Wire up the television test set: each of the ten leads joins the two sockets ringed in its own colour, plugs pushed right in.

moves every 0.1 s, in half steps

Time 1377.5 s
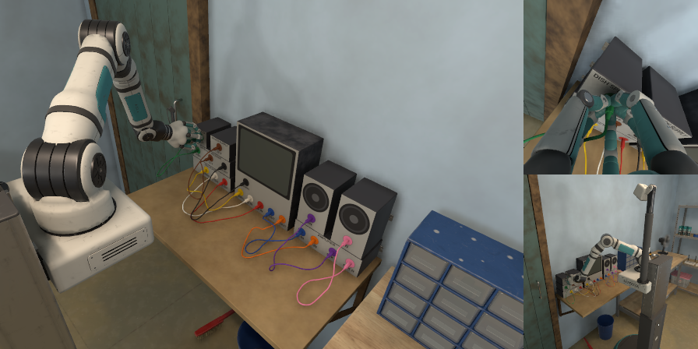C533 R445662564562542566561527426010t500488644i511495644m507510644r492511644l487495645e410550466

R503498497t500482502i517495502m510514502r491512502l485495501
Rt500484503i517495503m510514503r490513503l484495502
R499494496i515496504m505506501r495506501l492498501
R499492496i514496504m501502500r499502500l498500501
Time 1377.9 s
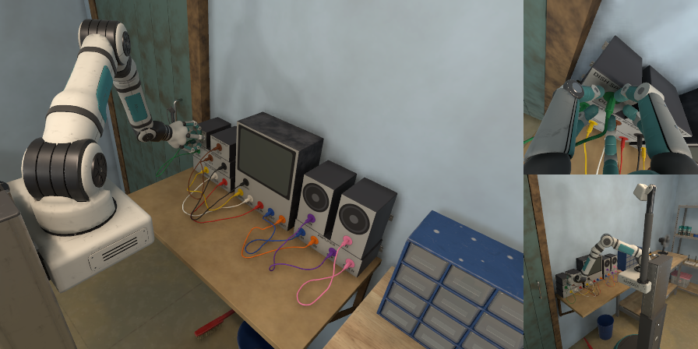C533 R445662564562542566561528426043t500470647i522493644m517523646r483523647l473491646e410550466

R497490494t500501500i513497504m500499500r501499500
R496484493i512497504
R495478491t500502500i510497504
R490468487499500501500
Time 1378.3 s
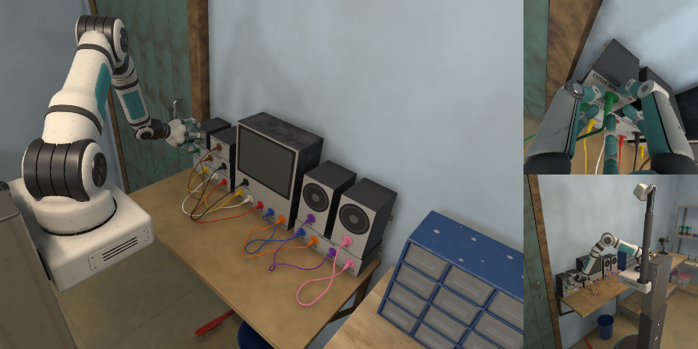C533 R444659563562542566561528426040t500472647i533490648m517522646r484522647l473491647e409548465

R483460483497500503500t500502500i503499501m499499500r501499500l502501500
R473454481494500506500t500502500i492502499
R466454480491500508500t500504499i490503497m497497499r503496498l505502498
R468464484488500511500t500510496i482505493m492489495r508488494l514504494
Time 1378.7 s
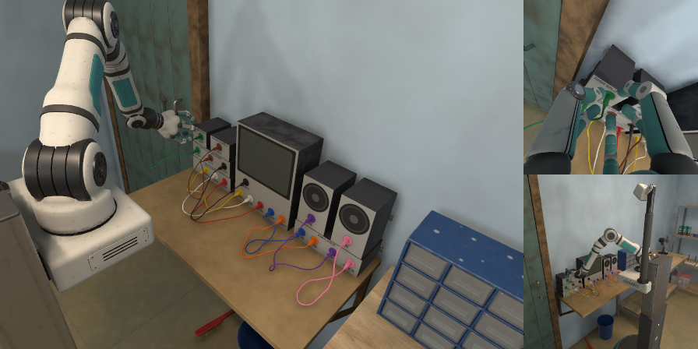C533 R437650559559549564560527424034t500475646i527491647m515520646r486520646l477493646e407538459

R476476490488502511500t500501500i497501499m500500501r500500501l500499500
R487488496493502507500t500497501i501500501r498503502
Ri504499503l493498503
Rm502502501
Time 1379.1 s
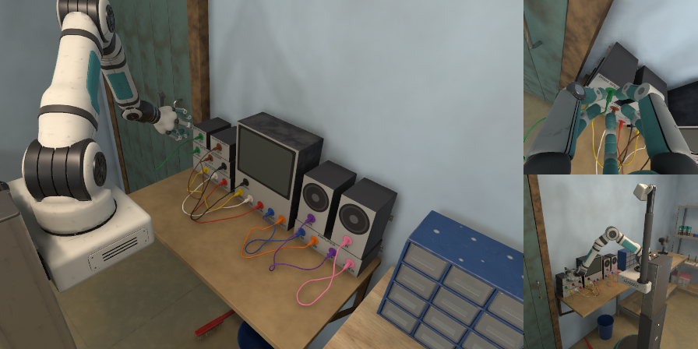C533 R435648558558554561558525422035t500474646i525492647m515520647r485520647l476492646e406535456

R500496497
hold
hold
hold
R497494491t500499500i502499500m501502500r499502500l498499500
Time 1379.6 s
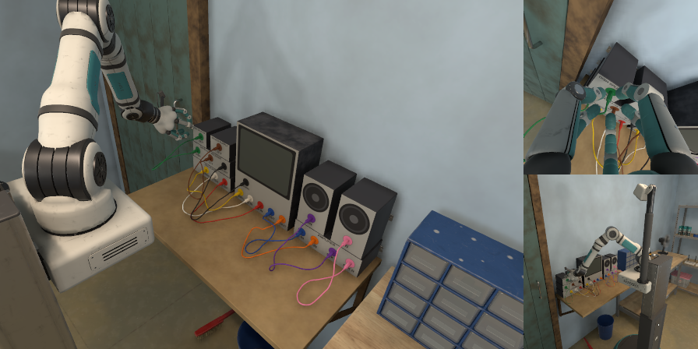C533 R435648558558554561558525422036t500474646i525492647m516521647r485521647l476492647e406535456

R490488484501500501500t500495500i505498500m503505500r497505500l495498500
R479476467500502503500t500494500i506498500m504506500r496505500l494498500
R470468446497502503500m503504500r497504500
R469464424496504504500l497499500
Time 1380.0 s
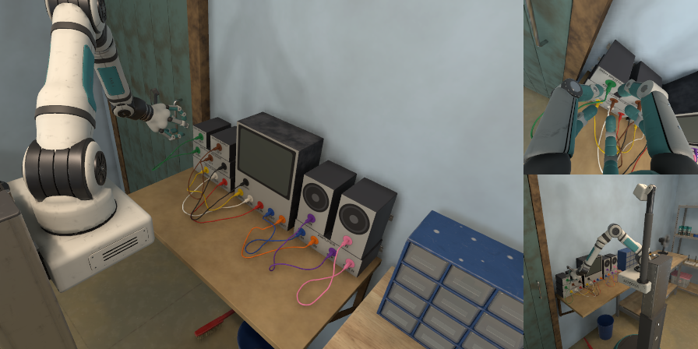C533 R430643549557556560557526422048t500468647i530490647m519526647r482526647l470490647e405529450

R472468408494506506500
R479476401493506507500
R485482398493506507500
R489486397493508507500
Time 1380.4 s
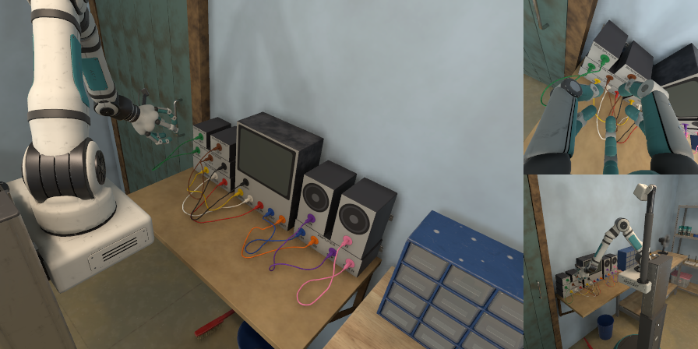C533 R425638528557561555552525418049t500468646i531490647m519526647r481526647l469490647e403518437

R491488401491508508500
R487488418493506507500
R486488439496504504500
R489490463497504503500
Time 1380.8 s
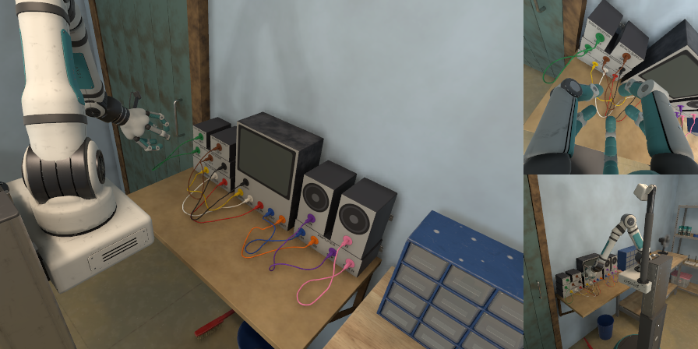C533 R422636512556566550548524415049t500468646i531490647m519526647r481526647l469490647e404511425

R493494481
hold
R500498497
hold
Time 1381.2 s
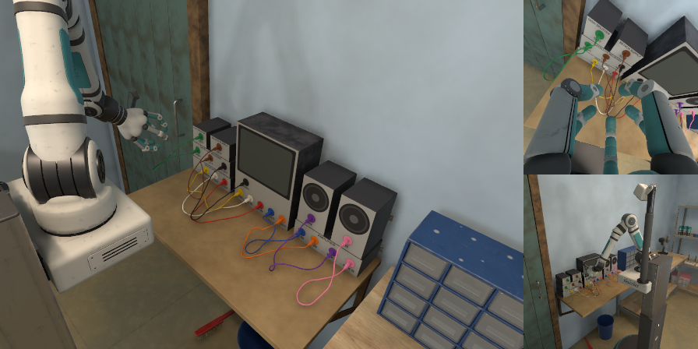C533 R421636511556567549547523415049t500468646i531490647m519526647r481526647l469490647e404510424

hold
hold
hold
hold
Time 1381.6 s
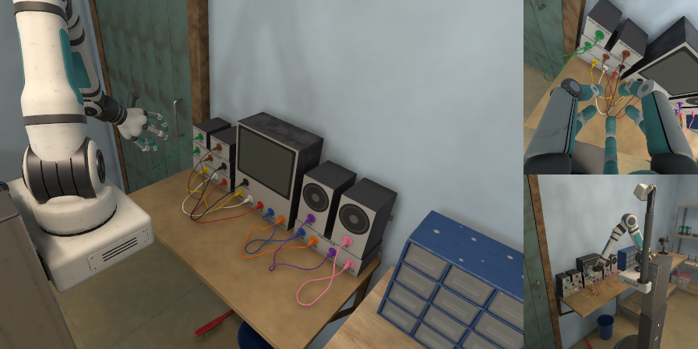C533 R421636511556567549547523415049t500468646i531490647m519526647r481526647l469490647e404510424

hold
hold
hold
hold
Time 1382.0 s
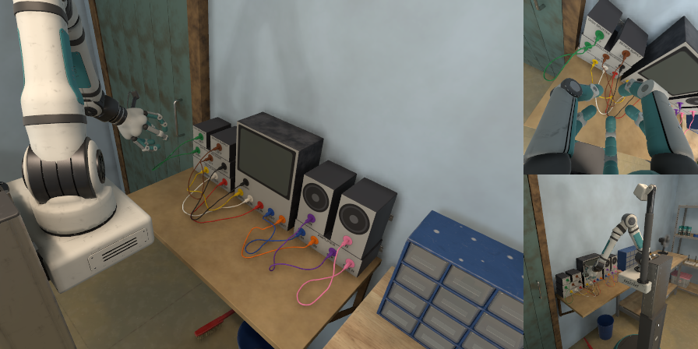C533 R421636511556567549547523415049t500468646i531490647m519526647r481526647l469490647e404510424

done
